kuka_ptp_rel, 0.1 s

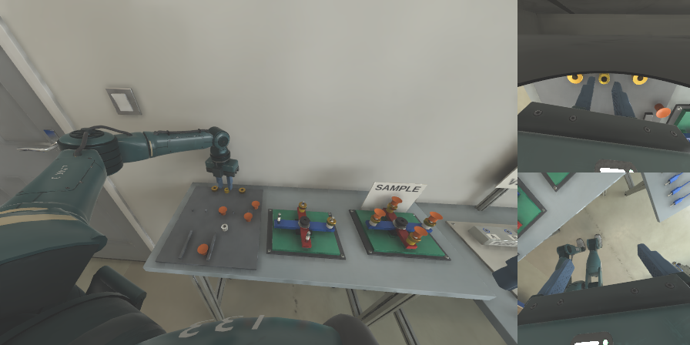R joints 109 71 -84 126 -70 105 -121, 331 -280 258, 0 0 -100, 0 -100 0, 110. L joints 86 55 -99 78 90 -77 31, 521 373 46, 1 0 -100, 13 -99 0, 30. Torso joints 413. Base. Camera 108 36 505, 72 33 -61, 42 -91 0

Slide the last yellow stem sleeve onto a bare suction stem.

L: PTP_REL {A1 -0.58, A2 -0.17, A3 -0.02, A4 -0.28, A5 -0.19, A6 0.55, A7 -0.05}
